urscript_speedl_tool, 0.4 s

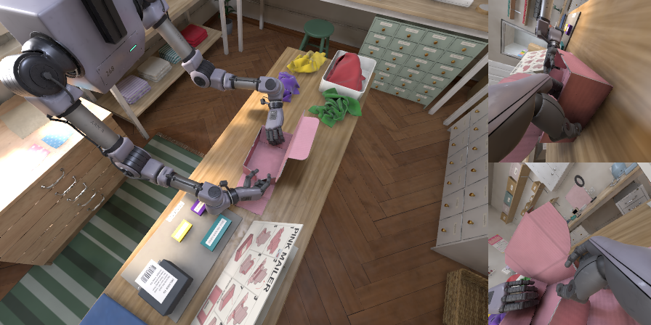R 56 806 402, 45 16 88, 89 1 -46, 22, tips 20 22 124, 23 73 125, 5 44 73, -11 40 65, -27 38 58. L 137 837 606, 39 86 -34, 47 13 87, 43, tips 15 -21 124, 24 -81 126, 5 -76 125, -13 -74 122, -34 -75 109. Base. Camera 1669, -2 87 50, 100 2 0

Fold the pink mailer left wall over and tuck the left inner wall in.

speedl(in_tool([0.000, 0.000, 0.000, 0.00, 0.00, 0.00]), a=5) # right
rq_move(179) # right
set_thumb([0.000, 0.000, 0.000]) # right
set_index([0.000, 0.000, 0.000]) # right
set_middle([0.000, 0.000, 0.000]) # right
set_ring([0.000, 0.000, 0.000]) # right
set_little([0.000, 0.000, 0.000]) # right
speedl(in_tool([-0.001, 0.016, -0.002, -0.01, -0.27, 0.04]), a=5) # left
rq_move(182) # left
set_thumb([0.001, -0.016, -0.002]) # left
set_index([-0.003, 0.016, -0.003]) # left
set_middle([0.000, 0.011, -0.002]) # left
set_ring([0.001, 0.008, 0.000]) # left
set_little([0.002, 0.009, 0.000]) # left
set_base([0.000, 0.000, 0.000])
